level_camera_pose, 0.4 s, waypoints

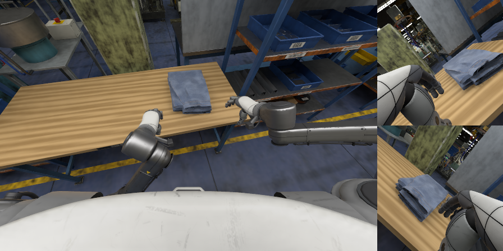R 220 494 382, -9 97 22, -35 -24 91, 88, tips 10 -1 134, 25 103 135, 7 104 135, -12 104 131. L -137 494 319, -2 94 34, 5 34 -94, 52, tips 13 -17 134, 24 -85 135, 7 -85 135, -12 -85 131. Base. Head 0 57. Camera 694, 0 84 54, 100 0 0
R555624345491597522465476591088t500500500i500500500m500500500r500500500 L466624330498594534505534406052t500500500i500500500m500500500r500500500 B500500500 E500500

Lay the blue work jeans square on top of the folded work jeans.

R555623344491597522465476591088 L466623329498594534505534406052m499500500
